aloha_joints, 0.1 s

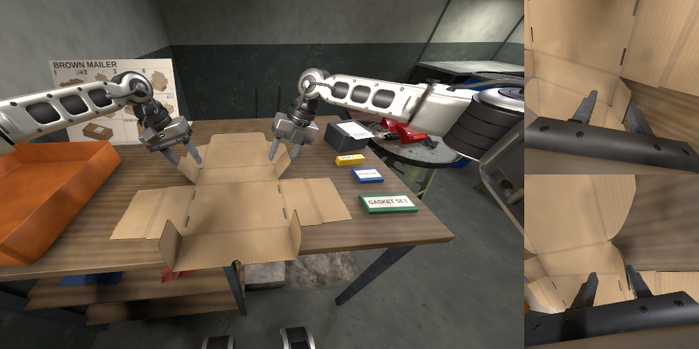R joints 93 29 -93 74 -74 78 -137, 539 -101 67, 0 30 -95, 1 -95 -30, 50. L joints 93 38 -92 75 -74 80 -144, 538 168 66, 0 -30 -95, 0 95 -30, 50. Torso joints 298. Base. Head -5 42. Camera 123 -7 378, 74 -6 -67, -9 -100 0
[1.622, 0.659, -1.607, 1.309, -1.286, 1.396, -2.510, 0.46, 1.629, 0.510, -1.620, 1.284, -1.293, 1.355, -2.399, 0.46, 0.298, 0.000, 0.000, 0.000, -0.088, 0.732]

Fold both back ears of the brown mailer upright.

[1.628, 0.586, -1.601, 1.302, -1.293, 1.389, -2.443, 0.46, 1.636, 0.419, -1.618, 1.245, -1.301, 1.356, -2.345, 0.46, 0.298, 0.000, 0.000, 0.000, -0.087, 0.731]
